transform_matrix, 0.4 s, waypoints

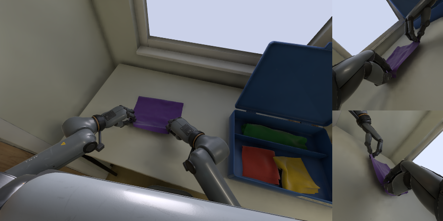R 389 34 835, 28 31 -91, 60 68 42, 0, tips 16 45 121, 24 58 124, 6 57 125, -13 51 121. L 409 226 836, 34 -25 -91, -73 54 -42, 0, tips 17 -43 121, 24 -58 125, 6 -55 124, -13 -51 121. Base. Head 10 56. Camera 120 12 1399, 55 10 -83, 17 -99 0
right matrix: -0.746 0.602 0.284 0.389 0.666 0.678 0.311 0.034 -0.005 0.421 -0.907 0.835; gripper: 0.000; thumb: 0.016 0.045 0.121; index: 0.024 0.058 0.124; middle: 0.006 0.057 0.125; ring: -0.013 0.051 0.121
left matrix: -0.594 -0.731 0.335 0.409 -0.805 0.539 -0.250 0.226 0.002 -0.418 -0.908 0.836; gripper: 0.000; thumb: 0.017 -0.043 0.121; index: 0.024 -0.058 0.125; middle: 0.006 -0.055 0.124; ring: -0.013 -0.051 0.121
base: 0.000 0.000 0.000
head: 0.173 0.978

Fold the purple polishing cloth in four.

right matrix: -0.746 0.603 0.282 0.369 0.666 0.679 0.310 0.035 -0.004 0.419 -0.908 0.835; thumb: 0.020 0.063 0.113; index: 0.024 0.045 0.119; middle: 0.006 0.049 0.121
left matrix: -0.594 -0.734 0.330 0.388 -0.804 0.540 -0.247 0.227 0.003 -0.412 -0.911 0.836; thumb: 0.020 -0.062 0.113; index: 0.023 -0.042 0.119; middle: 0.006 -0.049 0.121; ring: -0.013 -0.052 0.121
head: 0.165 0.982
